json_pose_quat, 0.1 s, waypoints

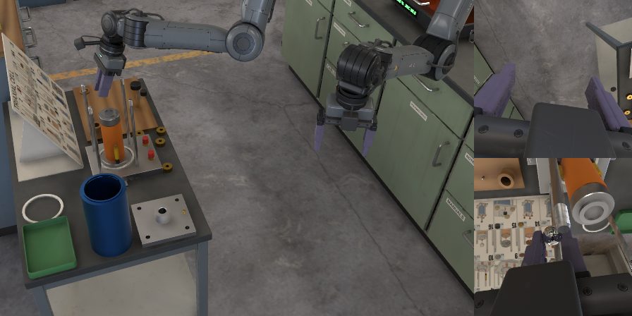R 142 -714 243, 19 -28 -94, 81 58 0, 23. L 460 -55 392, 0 0 -100, 0 -100 0, 94. Base. Camera 1417 -209 1191, -74 -6 -67, -11 99 4
{"right": {"position": [0.142, -0.714, 0.243], "rotation": [0.153, 0.449, 0.876, -0.081], "gripper": 0.023}, "left": {"position": [0.460, -0.055, 0.392], "rotation": [0.001, -1.000, 0.000, 0.000], "gripper": 0.094}, "base": [0.000, 0.000, 0.000]}

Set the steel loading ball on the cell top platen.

{"right": {"position": [0.178, -0.693, 0.240], "rotation": [0.153, 0.461, 0.870, -0.084], "gripper": 0.014}, "left": {"position": [0.461, -0.055, 0.393], "rotation": [0.000, -1.000, 0.000, 0.000]}}
